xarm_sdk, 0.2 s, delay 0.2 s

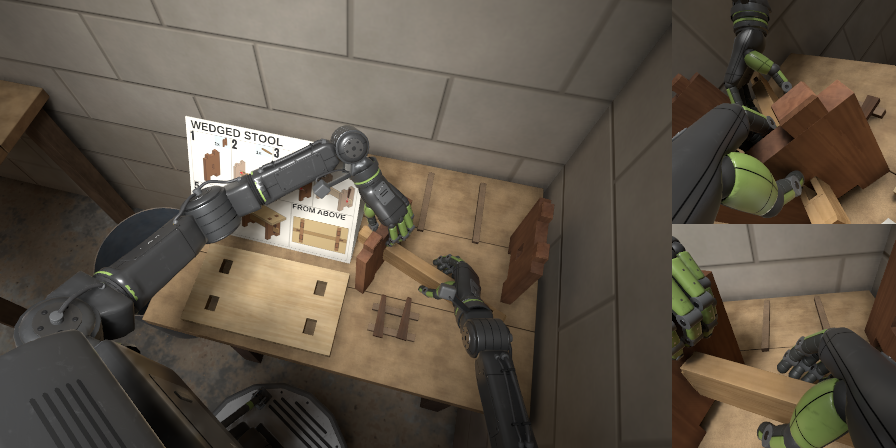R 581 -69 120, -8 63 -77, 99 13 1, 53, tips 15 13 124, 21 81 125, 4 81 125, -12 81 122, -28 84 109. L 574 68 158, -6 -9 -99, 1 100 -9, 17, tips 20 -38 122, 23 -71 125, 4 -69 124, -12 -81 122, -27 -82 109. Base. Camera 203 -159 1036, 33 32 -89, 67 -74 -2
right.set_servo_cartesian([580.5, -69.5, 120.4, 179.3, -39.6, 98.1])
right.set_gripper_position(470)
right.move_thumb(15.3, 13.0, 124.4)
right.move_index(21.4, 81.0, 125.3)
right.move_middle(3.9, 81.0, 125.1)
right.move_ring(-12.4, 81.5, 121.9)
right.move_little(-27.5, 83.6, 109.1)
left.set_servo_cartesian([573.8, 68.0, 158.1, -175.0, -3.4, 179.2])
left.set_gripper_position(153)
left.move_thumb(20.4, -37.6, 122.2)
left.move_index(22.7, -70.9, 125.1)
left.move_middle(4.2, -68.9, 123.8)
left.move_ring(-12.4, -81.0, 121.7)
left.move_little(-27.2, -82.4, 108.9)
base.move(0.0, 0.0, 0.0)

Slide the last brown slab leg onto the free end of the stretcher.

right.set_servo_cartesian([591.5, -102.3, 167.8, 179.0, -39.0, 96.7])
right.set_gripper_position(454)
right.move_thumb(15.3, 14.0, 124.4)
right.move_index(21.4, 80.0, 125.3)
right.move_middle(3.9, 79.2, 125.1)
right.move_little(-27.5, 82.9, 109.1)
left.set_servo_cartesian([572.7, 69.0, 155.3, -175.1, -3.6, 179.3])
left.set_gripper_position(23)
left.move_thumb(20.5, -63.1, 110.2)
left.move_index(21.5, -55.1, 120.8)
left.move_middle(4.7, -56.2, 118.7)
left.move_ring(-12.5, -81.1, 121.7)
